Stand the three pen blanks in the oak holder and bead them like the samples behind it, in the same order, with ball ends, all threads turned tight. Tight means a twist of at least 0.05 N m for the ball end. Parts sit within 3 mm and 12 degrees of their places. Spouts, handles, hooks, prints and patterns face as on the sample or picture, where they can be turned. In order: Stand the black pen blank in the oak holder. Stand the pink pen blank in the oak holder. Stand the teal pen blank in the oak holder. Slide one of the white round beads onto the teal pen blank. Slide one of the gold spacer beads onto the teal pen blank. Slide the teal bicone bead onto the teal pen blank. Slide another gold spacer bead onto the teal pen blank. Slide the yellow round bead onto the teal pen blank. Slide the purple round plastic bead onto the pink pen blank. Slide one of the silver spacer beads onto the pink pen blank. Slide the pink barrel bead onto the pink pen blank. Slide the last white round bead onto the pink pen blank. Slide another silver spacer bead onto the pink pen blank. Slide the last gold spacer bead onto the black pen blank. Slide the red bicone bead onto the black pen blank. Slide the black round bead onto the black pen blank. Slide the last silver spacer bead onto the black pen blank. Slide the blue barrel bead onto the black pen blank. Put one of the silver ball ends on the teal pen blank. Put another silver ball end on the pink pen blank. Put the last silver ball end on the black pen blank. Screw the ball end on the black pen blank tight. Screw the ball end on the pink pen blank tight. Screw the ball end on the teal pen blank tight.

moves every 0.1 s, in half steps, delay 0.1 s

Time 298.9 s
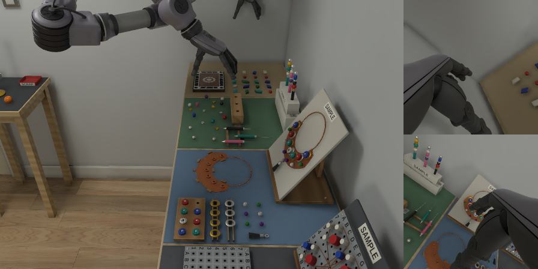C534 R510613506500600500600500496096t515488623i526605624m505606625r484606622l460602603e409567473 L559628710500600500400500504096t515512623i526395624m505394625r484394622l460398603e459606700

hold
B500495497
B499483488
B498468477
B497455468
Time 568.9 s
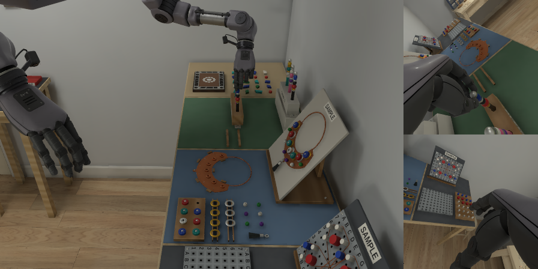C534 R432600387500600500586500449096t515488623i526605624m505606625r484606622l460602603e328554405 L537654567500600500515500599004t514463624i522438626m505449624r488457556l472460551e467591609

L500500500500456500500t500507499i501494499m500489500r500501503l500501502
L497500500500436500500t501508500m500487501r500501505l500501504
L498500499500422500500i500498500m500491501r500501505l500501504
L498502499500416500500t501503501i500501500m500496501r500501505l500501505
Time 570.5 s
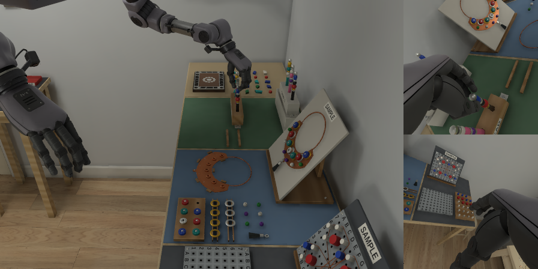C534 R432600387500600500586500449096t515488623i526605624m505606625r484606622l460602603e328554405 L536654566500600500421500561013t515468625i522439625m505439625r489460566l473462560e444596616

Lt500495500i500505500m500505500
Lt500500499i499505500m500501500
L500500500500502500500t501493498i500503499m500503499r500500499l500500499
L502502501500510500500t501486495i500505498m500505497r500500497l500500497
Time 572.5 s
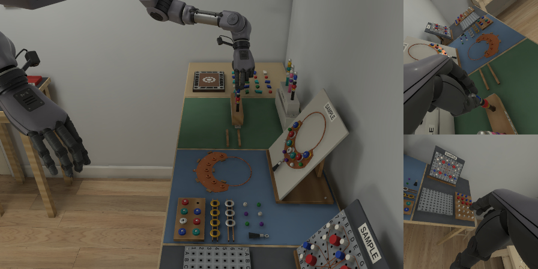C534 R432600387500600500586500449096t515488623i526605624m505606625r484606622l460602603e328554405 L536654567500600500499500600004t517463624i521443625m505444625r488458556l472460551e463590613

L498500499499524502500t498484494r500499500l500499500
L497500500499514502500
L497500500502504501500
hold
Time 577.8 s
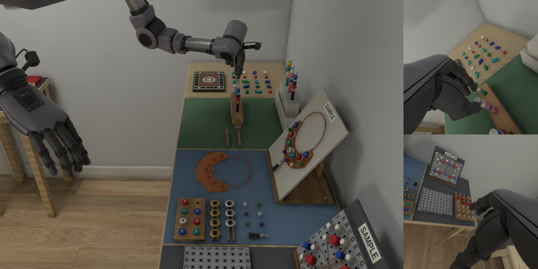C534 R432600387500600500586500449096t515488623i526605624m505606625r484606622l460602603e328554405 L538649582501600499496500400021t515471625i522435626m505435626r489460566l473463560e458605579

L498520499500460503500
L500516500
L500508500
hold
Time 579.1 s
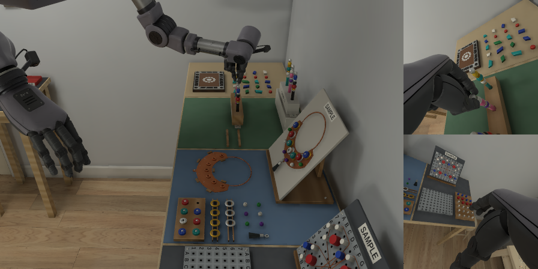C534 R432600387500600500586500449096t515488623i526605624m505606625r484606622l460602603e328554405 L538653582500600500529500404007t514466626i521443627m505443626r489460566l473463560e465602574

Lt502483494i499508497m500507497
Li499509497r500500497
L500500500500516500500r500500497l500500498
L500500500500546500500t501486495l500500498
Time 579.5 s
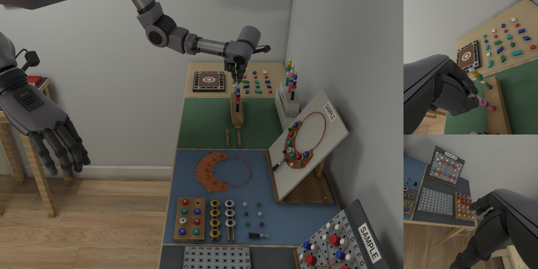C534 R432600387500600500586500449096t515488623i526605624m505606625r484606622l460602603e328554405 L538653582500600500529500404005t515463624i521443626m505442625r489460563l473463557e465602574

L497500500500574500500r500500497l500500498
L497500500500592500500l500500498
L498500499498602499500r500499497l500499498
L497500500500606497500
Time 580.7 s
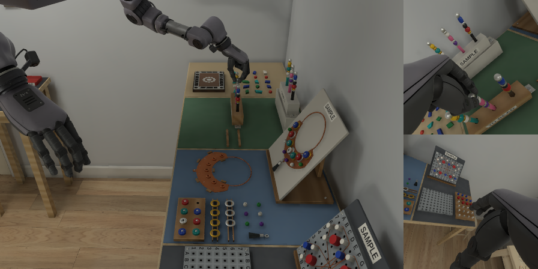C534 R432600387500600501586500449096t515488623i526605624m505606625r484606622l460602603e328554405 L537654582500600501403500523005t515463624i521443626m505442625r488458556l472461551e440593622

L502500504499592502500
L502500504499588502500
L500498503499590502500
L502498501497592503500
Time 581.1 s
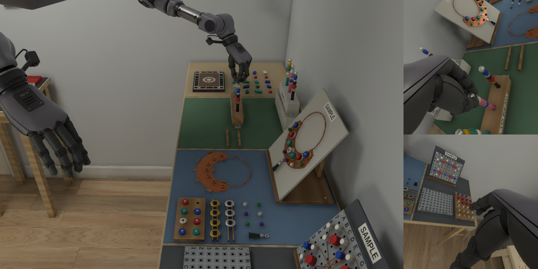C534 R432600387500600500586500449096t515488623i526605624m505606625r484606622l460602603e328554405 L537654582500600502441499580005t515463624i521443626m505442625r488457556l472460550e452581631

L503498500497598503500
L503498500497604503500
L501498498499606502500
L501498498499606502500
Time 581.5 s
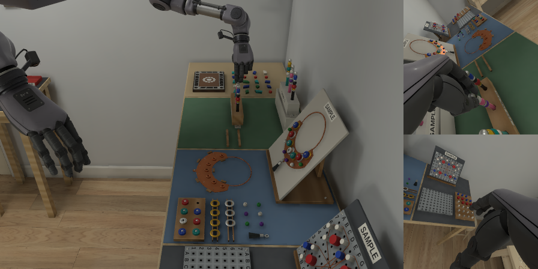C534 R432600387500600500586500449096t515488623i526605624m505606625r484606622l460602603e328554405 L537654583501600501508499600005t515463624i521443626m505442625r488457556l472460550e466583620

L501498498500602503500
L500498497502590504500
L501496496502570504500
L500496497502534501500
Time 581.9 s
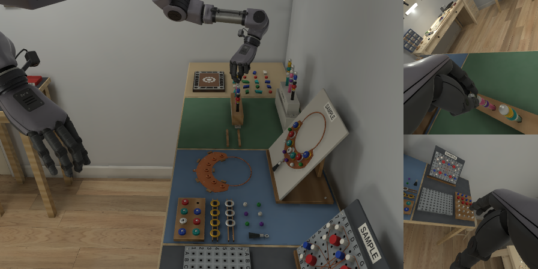C534 R432600387500600500586500449096t515488623i526605624m505606625r484606622l460602603e328554405 L538654583501600499574500567005t515463624i521443626m505442625r488457556l472460550e481586598

hold
hold
L501500498502500501500
hold
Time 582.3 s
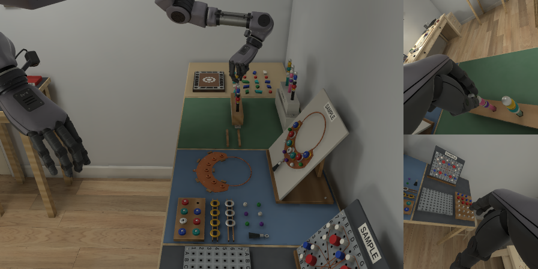C534 R432600387500600500586500449096t515488623i526605624m505606625r484606622l460602603e328554405 L537653582500600499583500555005t515463624i521443626m505442626r488457556l472460550e483586593

hold
L499500502500498500500t500488496i499507498
Lt500494499i500503499m500503499
L500500500500498500500t501500500i500500499m500499500
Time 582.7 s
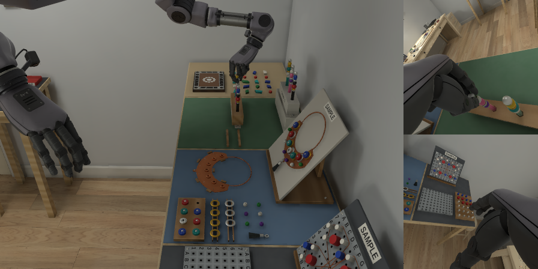C534 R432600387500600500586500449096t515488623i526605624m505606625r484606622l460602603e328554405 L537653582500600500583500556005t515463624i521443626m505442626r488457556l472460550e483586593

L501500498500496500500t501500500i500499500
L500500500t500500499i500499500m500499500
L499500502500492500500t500500499i500499500m500499500
L500500500500470500500t500502500i500499500m500498500
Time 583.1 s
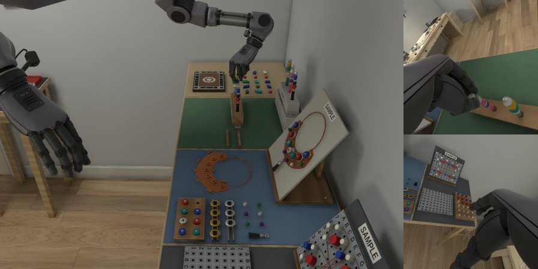C534 R432600387500600500586500449096t515488623i526605624m505606625r484606622l460602603e328554405 L537653582500600500582500557009t515464625i521441626m505441626r488457556l472460550e483586593

L500500500500446500500t500506500i501494500m500494500r500501502l500501501
L497500503500420500500t500507500i501493499m500493499r500501505l500501504
L499500502500402500500t500505500i500495500m500496500r500503506l501502506
L497500500498396499500i500498500m500499500r500502507l500501506
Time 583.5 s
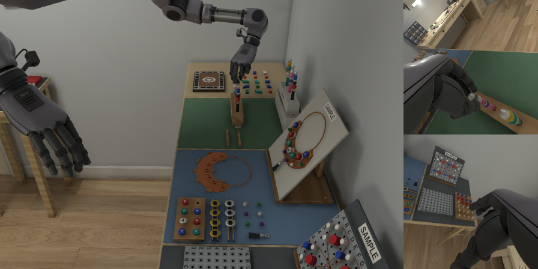C534 R433600387500600500586500449096t515488623i526605624m505606625r484606622l460602603e328554405 L538654582500600501554499584018t515469624i522437626m505435626r488458558l472461552e476586605

L497498497498394499500m500501500l500501505
L496500499498394499500r500500503
L498500499497400497500r500500502
L500500497497406497500l500500501
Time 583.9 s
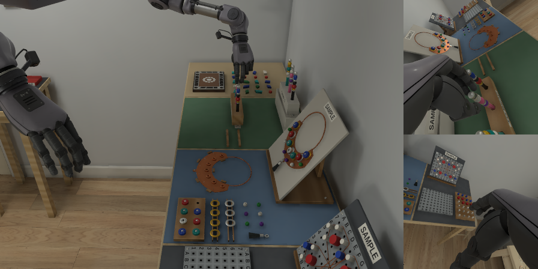C534 R432600387500600501586500449096t515488623i526605624m505606625r484606622l460602603e328554405 L537653583499600502488498599022t515472625i522434626m505434625r489460565l473462558e461581626

L498500496498410499500
L500500494498410499500
L500498494500408497500
L501500496500404497500
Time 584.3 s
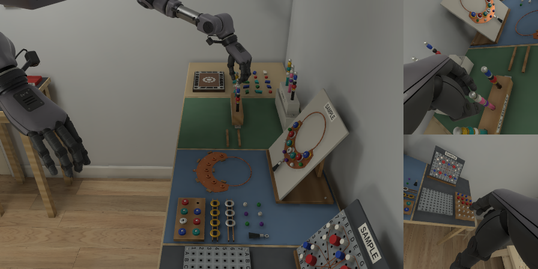C534 R432600387500600500586500449096t515488623i526605624m505606625r484606622l460602603e328554405 L537654582498600500422498562022t515472625i522434626m505435625r489460566l473462560e448584630

L501500498500398497500
L501500498503394497500
L501500498504392498500
L503500497503392500500
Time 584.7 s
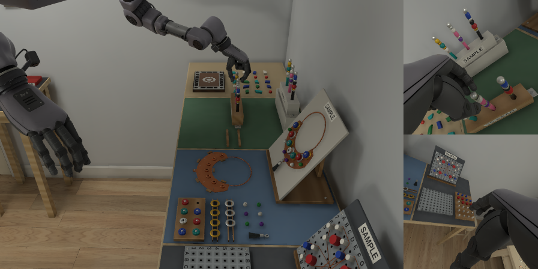C534 R432600387500600500586500449096t515488623i526605624m505606625r484606622l460602603e328554405 L537653582499600499400499493022t515472625i522434626m505435625r489460566l473462560e438598615

L504500498503394500500
L501500498503394500500
L501500498502392501500
L503498500502392501500
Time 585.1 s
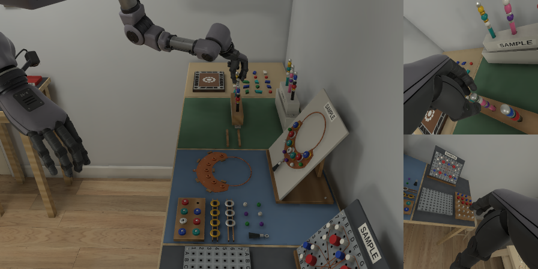C534 R432600387500600500586500449096t515488623i526605624m505606625r484606622l460602603e328554405 L537654582500600499435499424022t515472625i522434626m505435625r489460566l473462560e444607592

L503498500502396501500
L501498498503402503500
L500498500503418503500
L500498500502450501500
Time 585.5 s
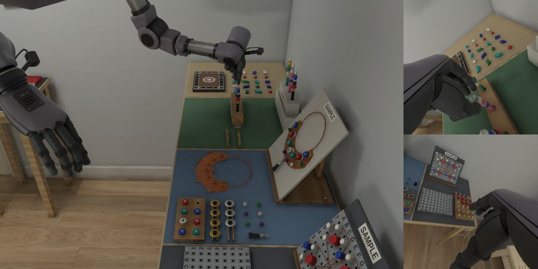C534 R432600387500600500586500449096t515488623i526605624m505606625r484606622l460602603e328554405 L538654582500600499507499400022t515472625i522434626m505435625r489460566l473462560e460604577

L500498500502480501500
hold
hold
L500502497t500498500i500502500m500501500
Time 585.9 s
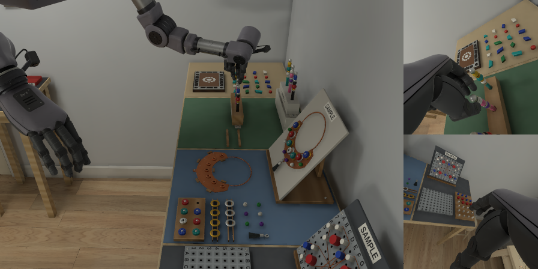C534 R432600387500600500586500449096t515488623i526605624m505606625r484606622l460602603e328554405 L538653582500600500530500404022t515472625i522434626m505435625r489460566l473462560e465602574

L501502496t500495500i499506500m500505500
Lt500495500i499506500m500505500
Lt500495500i499507500m500505500
Lt500495500i499507500m500505500
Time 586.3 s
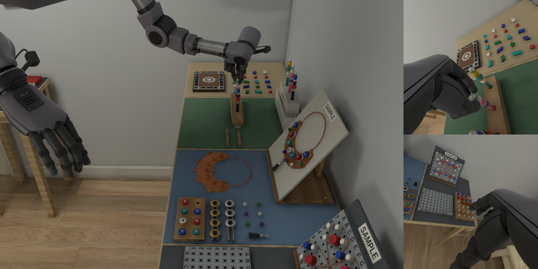C534 R432600387500600500586500449096t515488623i526605624m505606625r484606622l460602603e328554405 L538653581500600500529500404013t515467625i522440626m505439625r489460566l473462560e466602573

Lt500495500i499507500m500505500
Lt501500500i500502499m500505500
L500500500500504500500t501496498i500505498m500501499
L500500500500530500500t502489497i499507498m500503498r500500499l500500499
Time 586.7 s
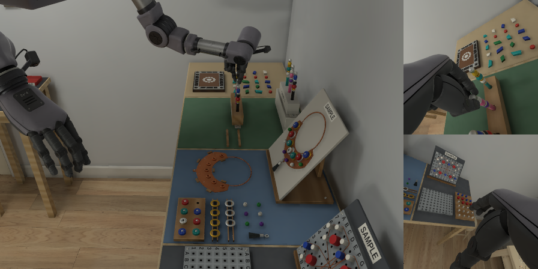C534 R432600387500600500586500449096t515488623i526605624m505606625r484606622l460602603e328554405 L538653581500600500529500404008t514467625i521444626m505444626r489460566l473462560e466602573

L500500500500560500500t502483495i499509497m500504497r500500497l500500497
L496502502500584500500t501483494i499510496m500506497
L496502502498600499500t501484495i499511496r500500497
L496500502498606499500t501485495r500500497l500500498
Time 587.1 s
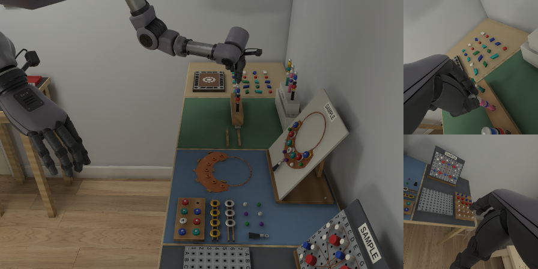C534 R432600387500600500586500449096t515488623i526605624m505606625r484606622l460602603e328554405 L538654581499600500480500402005t515464624i521444626m505443625r489460563l473462557e457606578

L499500502498606499500l500500498
L499500502498604499500i499510496r500500497l500500498
L499500502498604499500r500499497l500500498
L497498500498608499500
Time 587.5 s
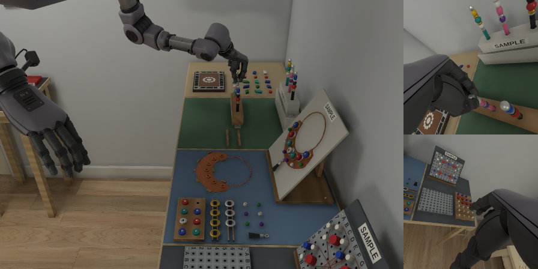C534 R432600387500600500586500449096t515488623i526605624m505606625r484606622l460602603e328554405 L537654581499600500416500445005t514464624i521445626m505443625r489460560l473462555e441606596

L499498502498606499500r500499498l500499498
L499500502497604500500
L499500502497606500500r500499498l500499498
L499498504497600500500
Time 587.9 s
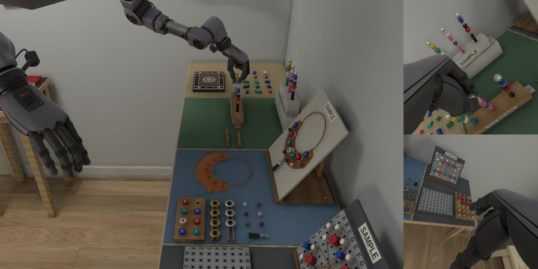C534 R432600387500600501586500449096t515488623i526605624m505606625r484606622l460602603e328554405 L537654581500600501402499522005t514464624i521445626m505443625r488459557l473461553e439595619

L500498506499594502500
L502500504499590502500r500499499l500499499
L502500501499586502500
L502498504499590502500
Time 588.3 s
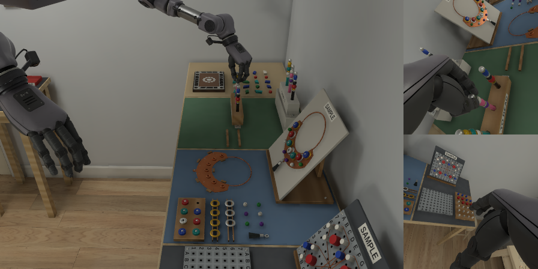C534 R432600387500600500586500449096t515488623i526605624m505606625r484606622l460602603e328554405 L537654582500600501440499580005t514464624i521445626m505443625r488457556l472461551e450582631

L503498503497596503500
L502498501497602503500
L501498498497604503500
L501498498500604503500
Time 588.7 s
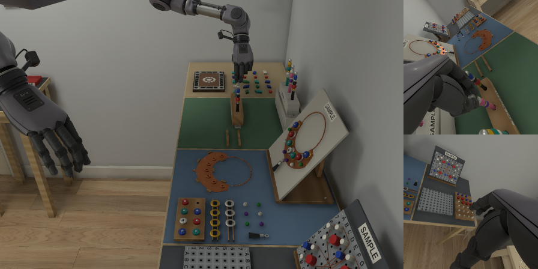C534 R432600387500600500586500449096t515488623i526605624m505606625r484606622l460602603e328554405 L537654583501600500509500600005t514464624i521445626m505443625r488457555l472460551e464583623

L501498498500606503500
L501498498500596503500
L500498497502582504500
L498498499502550504500
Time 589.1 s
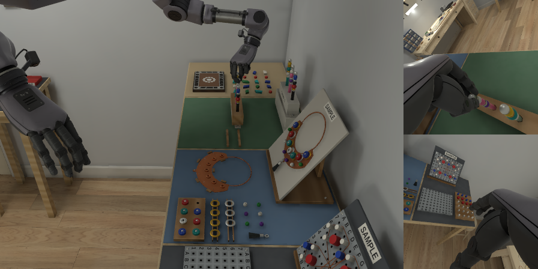C534 R432600387500600500586500449096t515488623i526605624m505606625r484606622l460602603e328554405 L538654582501600499573500568005t514464624i521445626m505443625r488457555l472460551e479586600

L500496497503522503500
Lt502487495i499508497
Lt502489497i499507498m500504499
hold
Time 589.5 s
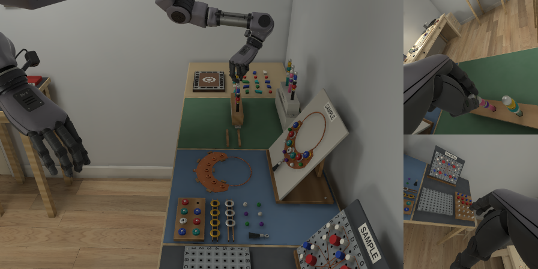C534 R432600387500600500586500449096t515488623i526605624m505606625r484606622l460602603e328554405 L537654582500600500583500555005t514464624i521445626m505443625r488457555l472460551e483586592

Lt501489497m500504498
Lt501493498i500505498m500503498
L500500500500498500500t500499500i500501500m500501500
Lt500501500i500499500m500499500
L499500502500496500500
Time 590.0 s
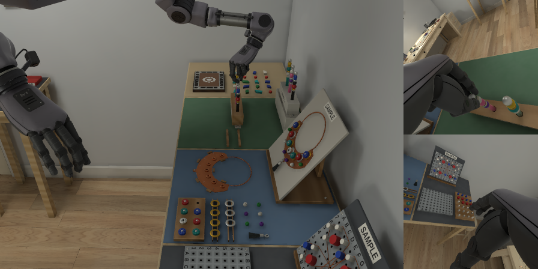C534 R432600387500600500586500449096t515488623i526605624m505606625r484606622l460602603e328554405 L538653582500600500583500556007t514465625i521443627m505443626r488457555l472460551e483586592

Lt500501499i500499499m500499499
L500500500500498500500m500499500
L501500498500488500500t500504500i500496500m500495500
L500500500500462500500t500507500i501490499m500492500r500502504l500501503
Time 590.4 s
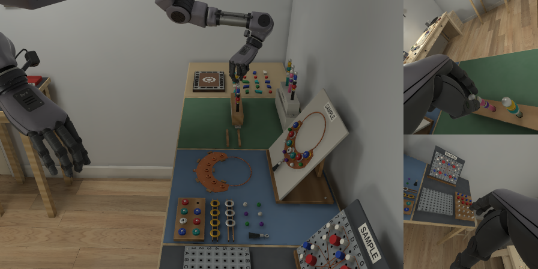C534 R432600387500600500586500449096t515488623i526605624m505606625r484606622l460602603e328554405 L537654582500600500581500558010t514467624i521442626m505441625r488457555l472460551e483586593

L499500502500436500500t501505500i501492500m500494500r500503506l500501504
L497500503498414499500t501502500i500496500m500498500r500503507l500501504
L497500500498400499500r500501506l500501505
L497500500498394499500t500499500r500500504l500501504
